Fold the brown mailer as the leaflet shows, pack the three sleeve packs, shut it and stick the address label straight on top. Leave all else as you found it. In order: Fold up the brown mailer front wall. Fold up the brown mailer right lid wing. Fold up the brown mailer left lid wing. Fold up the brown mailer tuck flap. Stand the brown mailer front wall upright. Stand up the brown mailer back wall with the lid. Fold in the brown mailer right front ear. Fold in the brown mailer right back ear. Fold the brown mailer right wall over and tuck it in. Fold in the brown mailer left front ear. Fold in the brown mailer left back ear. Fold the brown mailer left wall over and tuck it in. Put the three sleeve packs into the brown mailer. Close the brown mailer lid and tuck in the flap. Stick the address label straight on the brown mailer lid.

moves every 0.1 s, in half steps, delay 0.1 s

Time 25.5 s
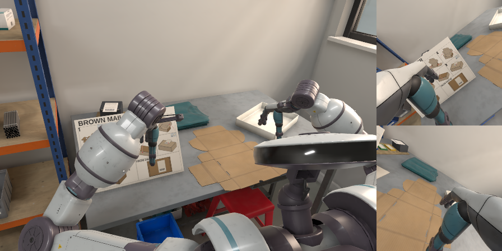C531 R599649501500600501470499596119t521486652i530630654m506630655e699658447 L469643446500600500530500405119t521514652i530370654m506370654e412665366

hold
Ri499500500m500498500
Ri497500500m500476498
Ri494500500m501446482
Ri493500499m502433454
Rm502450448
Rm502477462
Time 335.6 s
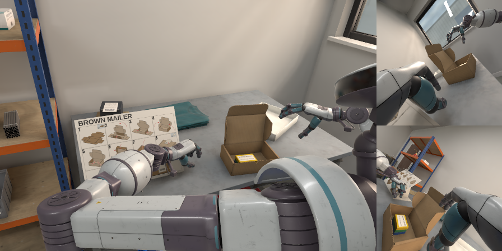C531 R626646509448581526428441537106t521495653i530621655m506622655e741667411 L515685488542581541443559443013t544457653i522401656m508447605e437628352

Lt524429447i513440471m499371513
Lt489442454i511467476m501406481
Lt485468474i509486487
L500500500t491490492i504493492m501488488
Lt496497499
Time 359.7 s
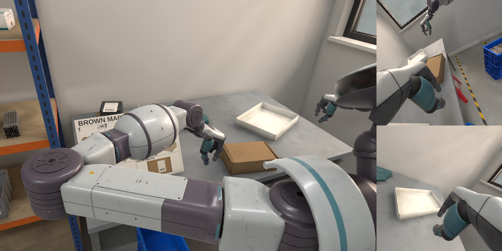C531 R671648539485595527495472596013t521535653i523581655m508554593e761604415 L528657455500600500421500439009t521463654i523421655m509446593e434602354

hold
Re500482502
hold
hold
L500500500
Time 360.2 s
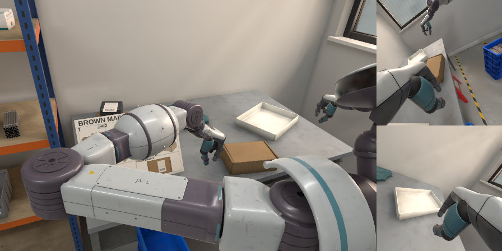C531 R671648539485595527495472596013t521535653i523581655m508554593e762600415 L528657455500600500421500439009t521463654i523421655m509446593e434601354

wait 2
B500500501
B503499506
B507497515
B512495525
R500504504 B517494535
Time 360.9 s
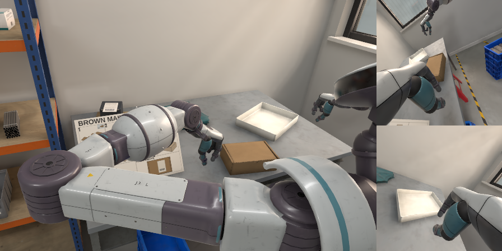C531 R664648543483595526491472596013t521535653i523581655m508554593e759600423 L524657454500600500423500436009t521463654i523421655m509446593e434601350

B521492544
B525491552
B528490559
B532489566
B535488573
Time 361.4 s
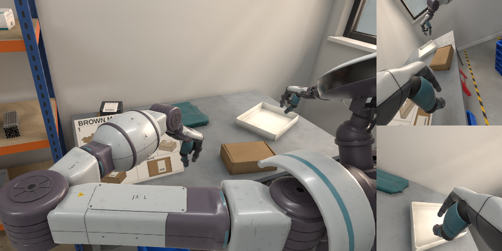C531 R623648564479595523473472592013t521535653i523581655m508554593e739600464 L503657450500600500437500422009t521463654i523421655m509446593e433601331

B538487578
B539487581
B540487584
B541487586
B542486587
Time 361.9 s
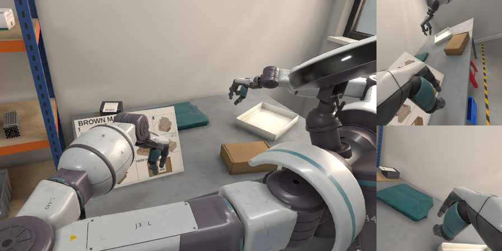C531 R555648580473595515448472581013t521535653i523581655m508554593e694600517 L473657436500600500462500407009t521463654i523421655m509446593e441601301

B542486586
B540486584
B539487580
B537488576
B534489571
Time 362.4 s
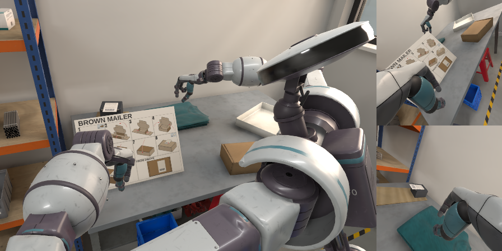C531 R491648576470595508428473564013t521535653i523581655m508554593e648600550 L449657416500600500488500401009t521463654i523421655m509446593e453601280

B531489566
B528490559
B524491551
B520493542
B516494533
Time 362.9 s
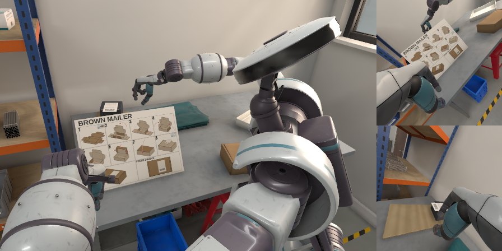C531 R441648561470595501416473547013t521535653i523581655m508554593e598600570 L435658395501600500509500400009t521463654i523421655m509446593e469601262

B511495524
R502498499 B506497514
hold
hold
hold
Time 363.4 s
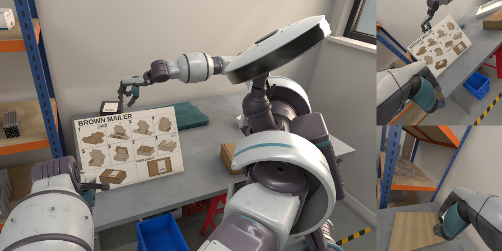C531 R428648555469595500414472542013t521535653i523581655m508554593e580600574 L432658389500600500515500401009t521463654i523421655m509446593e475601258

hold
hold
hold
hold
hold
R489502509500514500500
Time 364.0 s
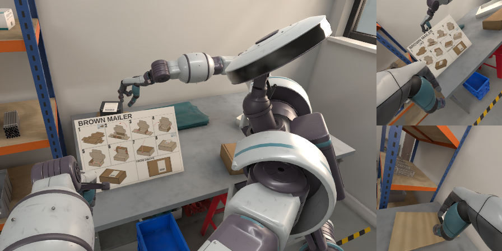C531 R429648555469595500414472542013t521535653i523581655m508554593e580600573 L432657389500600500515500401009t521463654i523421655m509446593e475601258

R474504520500528500500
R465506525500536500500
R465506525500536500500
R468506526502538499500
R468506526502538499500
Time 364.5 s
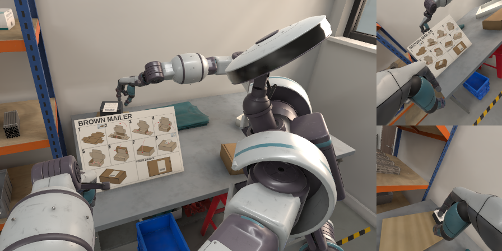C531 R423649560470595505425473560013t521535653i523581655m508554593e571600573 L432658389500600500515500401009t521463654i523421655m509446593e475601258

R468506526502538499500e430492492
R467506524502536499500e431494489
R465506525502536499500e431498487
R465506525502536499500e430500486
R466510526502538499500e426500483
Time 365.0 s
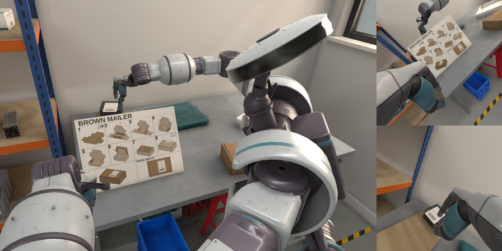C531 R414650567474595515450473582013t521535653i523581655m508554593e551599571 L432657389500600500515500401009t521463654i523421655m509446593e475601258

R467504524502536499500
R478502514502524499500
R492502506
hold
hold
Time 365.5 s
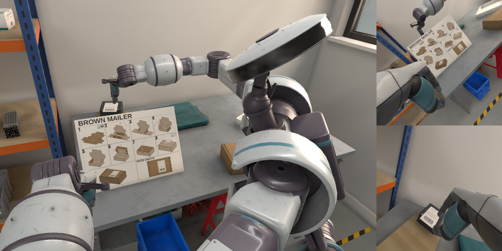C531 R409652572477595520468473591013t521535653i523581655m508554593e542599568 L432658389500600500515500401009t521463654i523421655m509446593e475601258

hold
hold
R495514502515500509500
R490528507527502516500
R488540508531502521500
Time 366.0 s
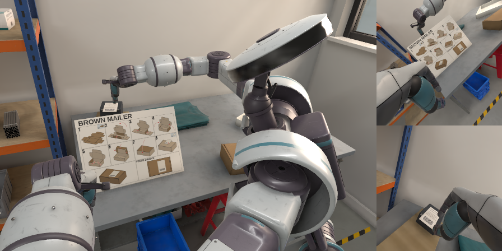C531 R409652572476594524468469590013t521535653i523581655m508554593e542600568 L432657389500600500515500401009t521463654i523421655m509446593e475601258

R485538507532502523500
R488540508534502522500e481530493
R488538508535502524500e476530491
R486540508535502524500e473536488
R486540508534502522500e469540485
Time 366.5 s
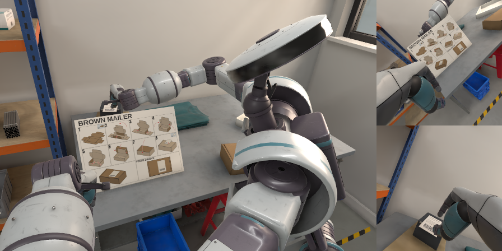C531 R405661575460577549479440577013t521535653i523581655m508554593e538607567 L432658389500600500515500401009t521463654i523421655m509446593e475601258

R486546508534502522500e463540482
R486552508531500521500e460542479
R490562507523500516500
R494564507
R499544512504500505500
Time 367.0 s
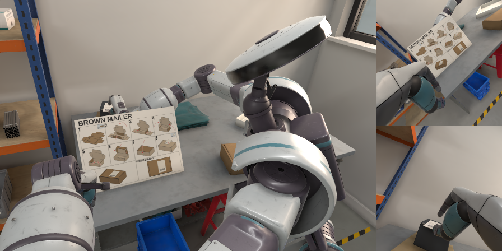C531 R401672578449554567492419558013t521535653i523581655m508554593e529618562 L432657389500600500515500401009t521463654i523421655m509446593e475601258

R499516518
R499502522
R497500523
R497502523e498492501
R496502521e498492501
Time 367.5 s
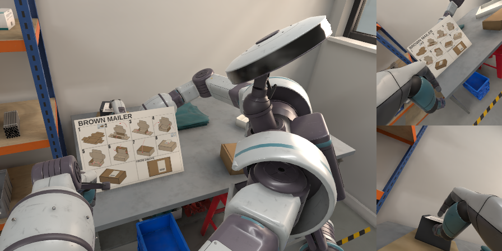C531 R400677583448552568493418557013t521535653i523581655m508554593e528621561 L433657389500600500515500401009t521463654i523421655m509446593e475602258

R498500514e500496500
Re500502500
hold
hold
Rt500501500i500499500
